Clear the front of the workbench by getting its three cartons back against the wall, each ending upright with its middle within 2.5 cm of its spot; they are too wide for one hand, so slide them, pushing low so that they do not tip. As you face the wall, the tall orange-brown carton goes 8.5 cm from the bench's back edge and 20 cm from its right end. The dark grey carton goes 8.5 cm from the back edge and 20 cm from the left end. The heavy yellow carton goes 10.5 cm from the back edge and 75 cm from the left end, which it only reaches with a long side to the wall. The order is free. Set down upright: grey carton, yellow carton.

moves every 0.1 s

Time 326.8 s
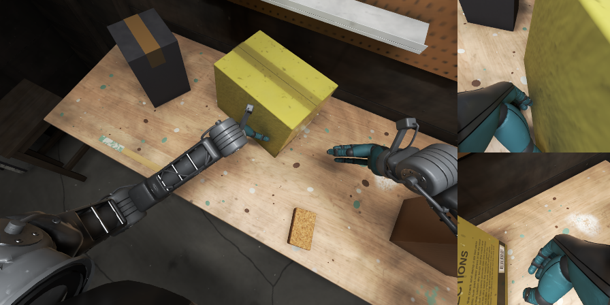C569 R573630300434567533575559530024t515528624i521567626m504566625r488567622e620579194 L523655327573567514561446441096t516511623i520395624m504394625r487393622e428643264 E528569

R493479463501511499500 L541496532501487500500i505501500e534484540
R496483469501509499500 L540496534501486500500t524486502e535482537
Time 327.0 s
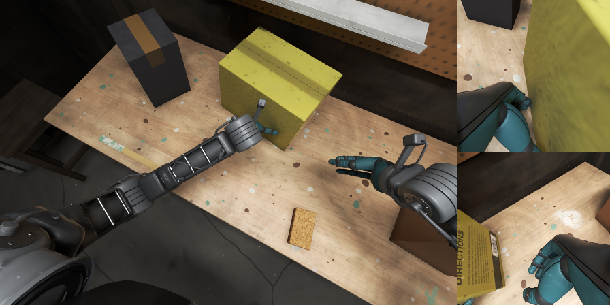C569 R571626291437567539578558524024t515528624i521567626m504566625r488567622e621576186 L530655331572567520565446446096t517511624i519396624m504394625r487393622e433640272 E528569

R501487477501507500500 L538496536501486500500e540482528
R503490485501505500500 L537496537501487500500t522487502i507499500e543483519
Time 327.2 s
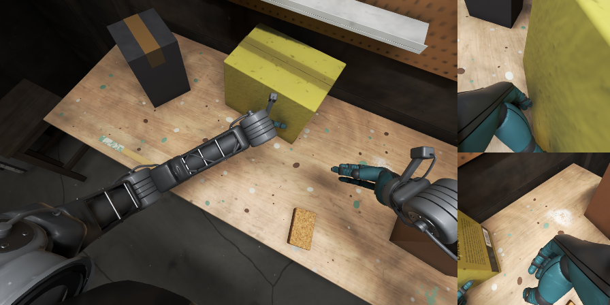C569 R571624286440567543579558521024t515528624i521567626m504566625r488567622e621575180 L536655336570567526570446452096t517510624i519396625m504394625r487393622e440637277 E528569

R504494494 L532496534501489500500t520487502i508498500
R502497502500501500500 L526496531501491500500
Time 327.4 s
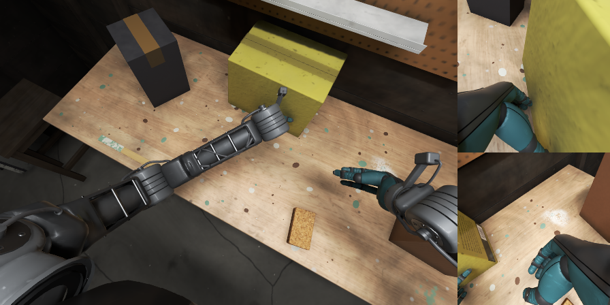C569 R572624284440567544579558520024t515528624i521567626m504566625r488567622e621574178 L542655341568567530573446457096t518509624i519394624m504394625r487393622e448634279 E528569

L519496527501493500500t518490501i509499500
L514496523502495500500t518491501
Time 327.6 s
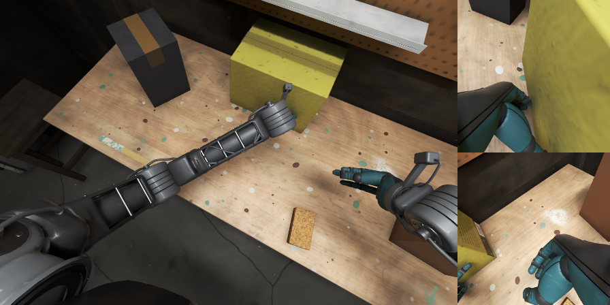C569 R571624284440567544579558519024t515528624i521567626m504566625r488567622e621574178 L544654343567567533574446460096t517509624i519393624m504394625r487393622e452633280 E528569

R503498504 L510496520t518492501i509501501
Li510502501
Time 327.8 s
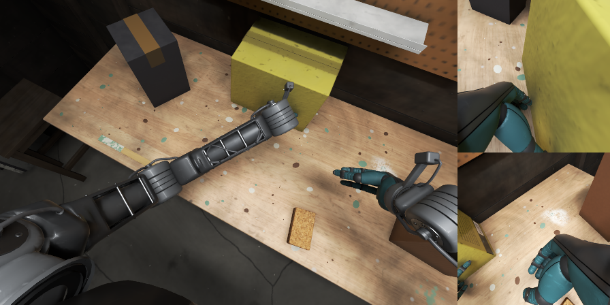C569 R572624284440567544579558519024t515528624i521567626m504566625r488567622e621574178 L545654344566567534574446460096t517508624i519392623m504394625r487393622e454632280 E528569

Lt517493501
Lt516494500i510503501
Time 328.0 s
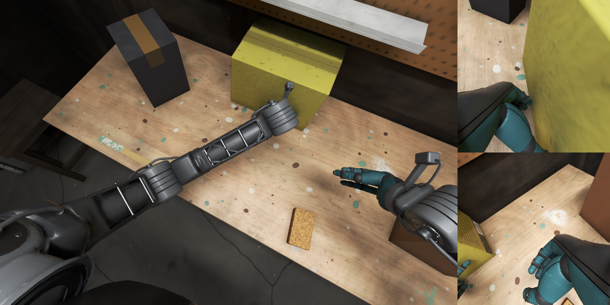C569 R572624284440567544579558519024t515528624i521567626m504566625r488567622e621574178 L545655344566567534574446461096t519508624i521392624m504394625r487393622e454632280 E528569

Lt515495500
Lt513496500i508504501
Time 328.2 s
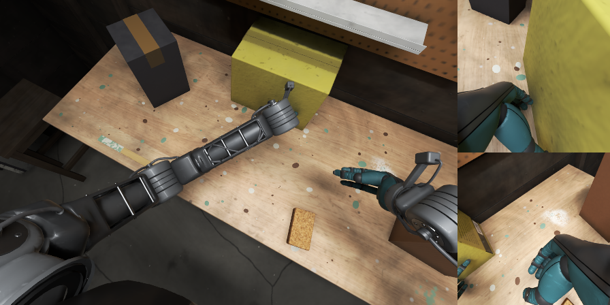C569 R572623284440567544579558519024t515528624i521567626m504566625r488567622e621574178 L545655345566567534575446461096t520509624i522392623m504394625r487393622e454632280 E528569

R501498505 Lt513497500
R501498506 Lt510497501
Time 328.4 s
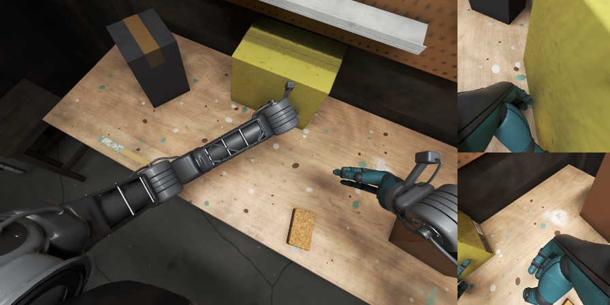C569 R572623285440567544579558519024t515528624i521567626m504566625r488567622e621574178 L545655345566567534575446461096t521509624i523393623m504394625r487393622e454632281 E528569

R502498506 Lt509498500i506505502
Lt508499500
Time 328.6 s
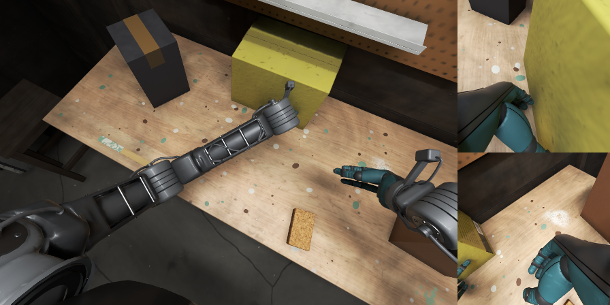C569 R572623286440567544579558519024t515528624i521567626m504566625r488567622e621574178 L545655345566567535575446461096t522509624i523394624m504394625r487393622e455632281 E528569

L503495508501500500500t506500500i505505501
Lt505500500
